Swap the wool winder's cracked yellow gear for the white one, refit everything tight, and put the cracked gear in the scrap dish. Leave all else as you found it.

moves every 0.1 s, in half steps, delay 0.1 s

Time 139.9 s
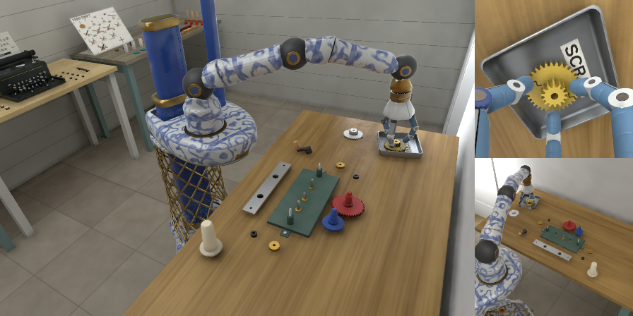C534 R623653494509600498535494406046t500466647i525515647m473515647e538579510

R443484552500458506500
R435492559499452509500
R431496560499450509500
R435502559501450508500m501500500
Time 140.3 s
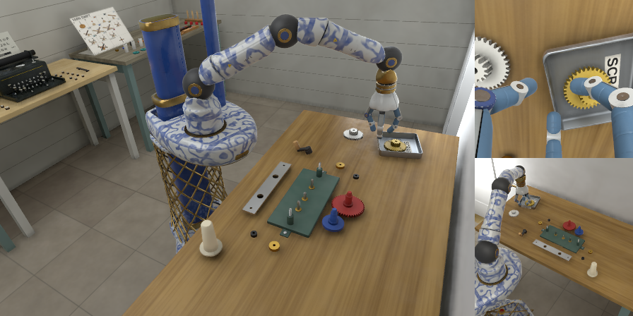C534 R612650504506600498560495420044t500470647i525514647m474515647e531562514

R442504554502456508500
R451506545502464508500
R465506530502476506500
R482506516501486504500
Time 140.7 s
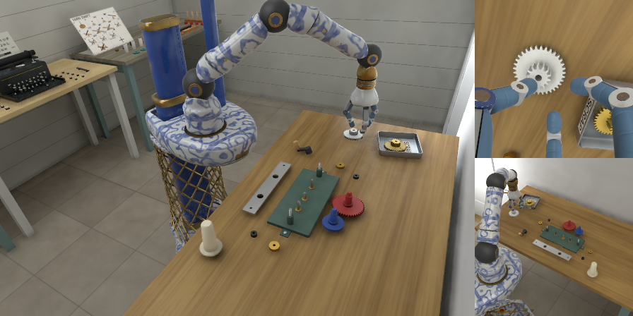C534 R599650515502600500582499444043t500470647i525514647m474515647e525552517

R494504506
hold
hold
hold
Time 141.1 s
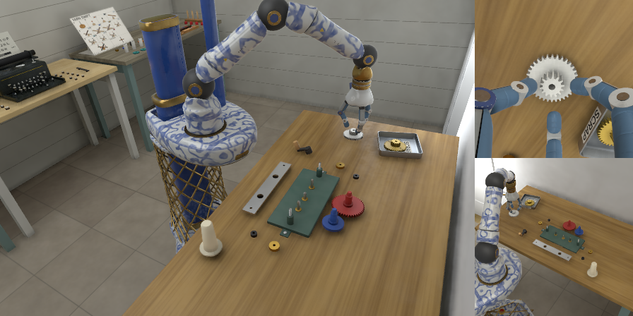C534 R596651517500600500586500449043t500470647i525514647m475515647e524551517

R497508505
R494516508
R495520506
R499520503t500503500i497499500m502498500
